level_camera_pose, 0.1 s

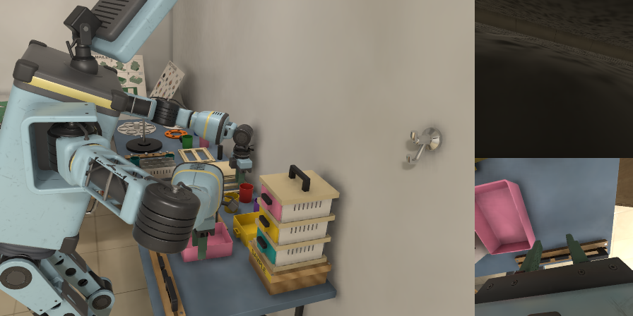R -61 646 865, -1 100 0, 35 0 -94, 48. L 55 724 1400, -1 100 0, 35 0 -94, 20. Base. Camera 738, 3 40 92, 100 -6 0
R485661466499600500535500406048 L514681600499600500535500406020 B500500500

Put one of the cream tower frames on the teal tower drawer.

L514681600499600500535500406000
